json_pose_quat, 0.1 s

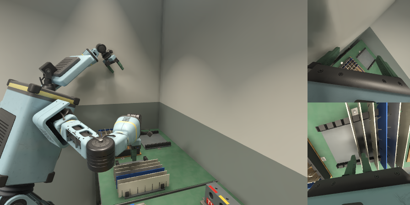R 299 -469 98, 0 0 -100, -53 -85 0, 18. L 666 66 540, 61 -18 -77, 2 -97 25, 110. Base. Camera -339 -1067 580, 79 59 -20, 60 -80 3
{"right": {"position": [0.299, -0.469, 0.098], "rotation": [0.001, -0.961, 0.278, 0.000], "gripper": 0.018}, "left": {"position": [0.666, 0.066, 0.540], "rotation": [0.115, 0.940, 0.052, 0.318], "gripper": 0.110}, "base": [0.000, 0.000, 0.000]}

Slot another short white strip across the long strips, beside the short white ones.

{"right": {"position": [0.299, -0.469, 0.081]}, "left": {"position": [0.665, 0.066, 0.540]}}
